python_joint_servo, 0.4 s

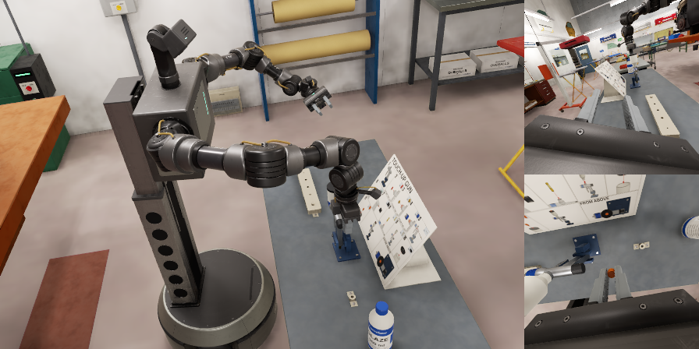R joints 106 38 -118 82 -73 15 122, 587 -365 936, 1 1 -100, 19 -98 -1, 13. L joints 68 61 -108 80 32 54 -125, 570 308 968, 27 -96 1, -85 -24 -47, 41. Torso joints 719. Base. Camera 482 -1408 1967, -10 79 -61, 99 3 -12
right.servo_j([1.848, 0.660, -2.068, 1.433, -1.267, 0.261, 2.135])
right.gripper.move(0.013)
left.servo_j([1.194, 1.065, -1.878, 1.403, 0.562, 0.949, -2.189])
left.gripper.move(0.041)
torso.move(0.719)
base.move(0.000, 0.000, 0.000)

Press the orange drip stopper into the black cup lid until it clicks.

right.servo_j([2.039, 0.543, -2.125, 1.570, -1.262, 0.403, 2.359])
right.gripper.move(0.007)
left.servo_j([1.192, 1.065, -1.878, 1.402, 0.562, 0.949, -2.189])
